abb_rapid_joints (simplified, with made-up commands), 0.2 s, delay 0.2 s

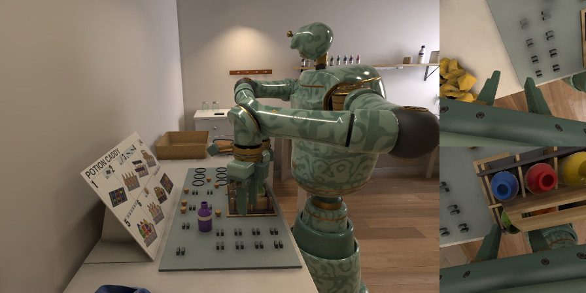R joints 105 -22 -107 81 125 -85 125, 332 177 117, 0 0 -100, 0 -100 0, 42. L joints 87 84 -76 111 127 -113 30, 404 444 183, 0 0 -100, -57 -82 0, 42. Torso joints 305. Base. Camera 470 970 496, -1 -95 -30, -100 1 -3
T_ROB_R: MoveAbsJ [105.5,-21.8,-107.0,80.9,124.6,-85.4,125.1], v10, fine, tool0;
T_ROB_R: g_MoveTo 41.6;
T_ROB_L: MoveAbsJ [87.1,83.8,-76.4,110.9,127.1,-113.3,29.7], v10, fine, tool0;
T_ROB_L: g_MoveTo 41.8;
Set_torso [305.5];
Set_base [0.0,0.0,0.0];

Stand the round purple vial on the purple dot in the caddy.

T_ROB_R: MoveAbsJ [114.0,-15.4,-100.7,88.1,132.5,-90.6,124.9], v300, fine, tool0;
T_ROB_L: MoveAbsJ [89.7,69.2,-78.1,106.5,127.1,-115.9,56.2], v300, fine, tool0;
Set_base [0.2,-0.1,0.0];
